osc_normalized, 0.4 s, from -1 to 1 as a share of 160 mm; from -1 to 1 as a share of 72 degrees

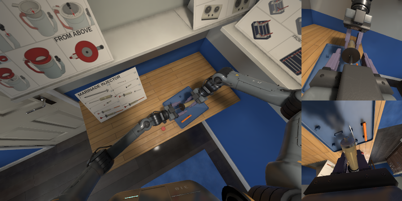R 427 -316 148, -20 46 -87, -95 -30 6, 32. L 405 -254 159, 30 -94 -16, -94 -32 12, 66. Base. Head -9 69. Camera 215 -8 873, 36 -5 -93, -15 -99 0

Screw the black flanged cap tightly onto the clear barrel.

[-0.001, 0.000, 0.000, 0.010, -0.033, -0.008, 1.00, -0.062, 0.185, 0.036, -0.113, 0.376, 0.067, -0.41, 0.000, 0.000, 0.000, 0.000, 0.000]
